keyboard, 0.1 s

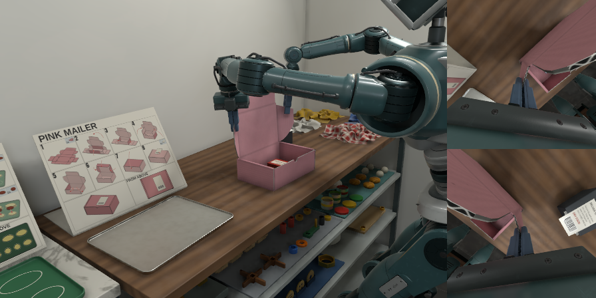R 227 359 1495, -12 99 -9, -23 6 97, 2. L 22 358 1284, 8 99 13, 98 -6 -16, 2. Base. Camera 1340, -1 32 95, 100 4 0

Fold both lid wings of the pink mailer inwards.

R> s2 e4 x2 L> d3 s1 q4 x2
